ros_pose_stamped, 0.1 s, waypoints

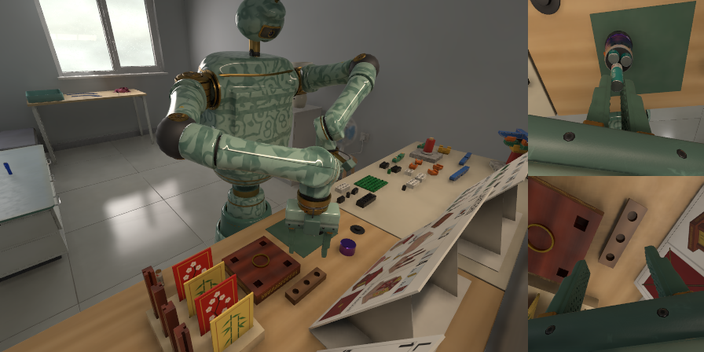R 555 -236 120, 0 0 -100, 77 64 0, 64. L 432 -35 139, -3 2 -100, -34 -94 0, 13. Base. Camera 824 -609 533, -67 59 -45, 66 76 1
right_pose: {position: {x: 0.5555, y: -0.2359, z: 0.1196}, orientation: {x: -0.426, y: -0.905, z: 0.000, w: 0.002}}
right_gripper: {position: 0.0637}
left_pose: {position: {x: 0.4319, y: -0.0355, z: 0.1390}, orientation: {x: -0.985, y: 0.171, z: 0.019, w: 0.005}}
left_gripper: {position: 0.0127}
base: {forward: 0.0000, left: 0.0000, turn_left: 0.000}

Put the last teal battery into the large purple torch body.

right_pose: {position: {x: 0.5563, y: -0.2356, z: 0.1200}, orientation: {x: -0.426, y: -0.905, z: 0.000, w: 0.002}}
left_pose: {position: {x: 0.4315, y: -0.0351, z: 0.1373}, orientation: {x: -0.985, y: 0.172, z: 0.018, w: 0.005}}
left_gripper: {position: 0.0000}
base: {forward: -0.0004, left: 0.0001, turn_left: -0.001}
